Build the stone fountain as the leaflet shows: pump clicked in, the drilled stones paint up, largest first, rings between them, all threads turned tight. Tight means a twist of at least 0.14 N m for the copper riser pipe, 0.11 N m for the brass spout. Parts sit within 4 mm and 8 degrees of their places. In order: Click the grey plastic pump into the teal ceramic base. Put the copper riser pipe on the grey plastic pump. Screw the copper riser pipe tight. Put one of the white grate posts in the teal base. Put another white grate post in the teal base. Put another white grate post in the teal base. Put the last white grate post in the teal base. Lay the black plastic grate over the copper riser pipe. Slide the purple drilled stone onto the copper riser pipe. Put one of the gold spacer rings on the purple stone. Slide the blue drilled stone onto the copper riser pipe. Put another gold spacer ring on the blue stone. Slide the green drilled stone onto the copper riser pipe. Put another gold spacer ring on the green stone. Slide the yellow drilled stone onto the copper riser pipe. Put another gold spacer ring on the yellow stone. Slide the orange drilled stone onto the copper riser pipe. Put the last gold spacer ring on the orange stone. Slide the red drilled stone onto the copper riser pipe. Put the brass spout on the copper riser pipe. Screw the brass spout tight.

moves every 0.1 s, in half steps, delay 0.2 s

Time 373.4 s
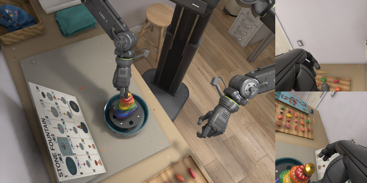C562 R500690354507600497488498401059t512504604i520575605m505575605r492534555l482532550e456619435 L563670305450585486530533590020t513484591i514438591m505463562r491466556l482467550e661632362

R401482601473504462500
R408484604470508467500
R427486589477510479500
R446486565486506488500
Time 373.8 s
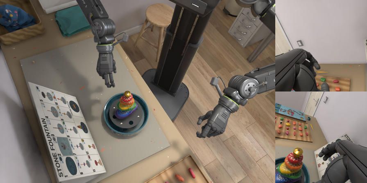C562 R484687370527595483485486402060t512503604i520575605m505576605r492534556l482532550e446621461 L562670306450585486530533590020t513484591i514438591m505463562r491466556l482467550e661632362

R468490538493504493500
R485494518
hold
R499498504500500500500
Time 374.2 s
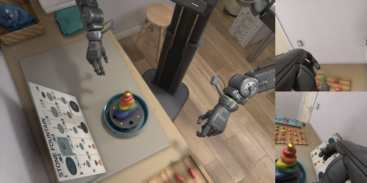C562 R478685376531592477482482403060t512503604i520575605m505576605r492534556l482532550e445622474 L563670305450585486530533590020t513484591i514438591m505463562r491466556l482467550e661632362

hold
hold
hold
hold
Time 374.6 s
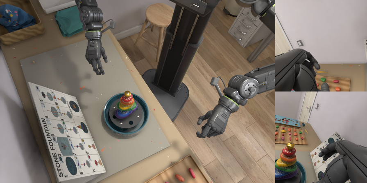C562 R478685376531593478482482403060t512503604i520575605m505576605r492534556l482532550e445622474 L562670305450585486530533590020t513484591i514438591m505463562r491466556l482467550e661632362

hold
hold
hold
hold
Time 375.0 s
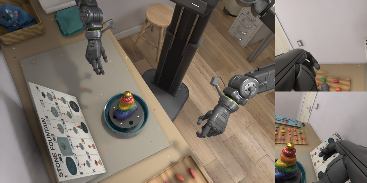C562 R478685376531593478482483403060t512503604i520575605m505576605r492534556l482532550e445622474 L563670305450585486530533590020t513484591i514438591m505463562r491466556l482467550e661632362

hold
hold
hold
hold
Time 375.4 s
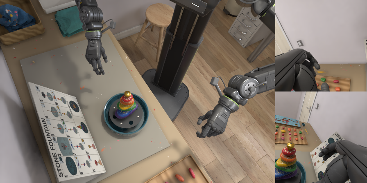C562 R478685376531593478482483403060t512503604i520575605m505576605r492534556l482532550e445622474 L563670305450585486530533590020t513484591i514438591m505463562r491466556l482467550e661632362

done
